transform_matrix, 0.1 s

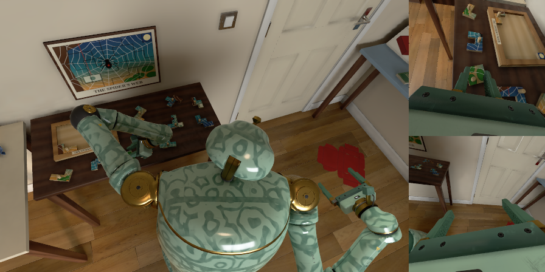R 180 -446 250, 89 17 -43, 36 -85 40, 110. L 360 360 61, -8 73 -68, 99 11 0, 32. Base. Camera -129 121 1035, 51 -9 -85, -1 -100 9
right matrix: 0.295 0.357 0.886 0.180 0.504 -0.846 0.173 -0.446 0.812 0.395 -0.430 0.250; gripper: 0.110
left matrix: -0.076 0.994 -0.079 0.360 0.676 0.109 0.729 0.360 0.733 0.002 -0.680 0.061; gripper: 0.032
base: 0.000 0.000 0.000

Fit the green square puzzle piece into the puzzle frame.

right matrix: 0.295 0.357 0.886 0.180 0.503 -0.847 0.173 -0.445 0.812 0.395 -0.429 0.250
left matrix: -0.079 0.993 -0.088 0.359 0.680 0.118 0.724 0.359 0.729 -0.003 -0.684 0.052
